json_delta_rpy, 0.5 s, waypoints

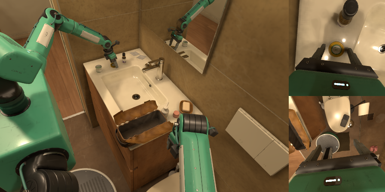R 471 -309 271, 0 0 -100, 0 -100 0, 110. L 602 640 19, 24 3 -97, 10 -100 0, 76. Camera 195 -494 910, 36 59 -72, 87 -49 4

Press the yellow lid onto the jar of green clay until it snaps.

{"right": {"position": {"x": -0.3, "y": 0.1, "z": 0.2}, "rotation": {"roll": 0.0, "pitch": -0.1, "yaw": 0.0}}, "left": {"position": {"x": 0.1, "y": 0.1, "z": -4.8}, "rotation": {"roll": 0.1, "pitch": -0.1, "yaw": 0.0}, "grip": 0.30}}
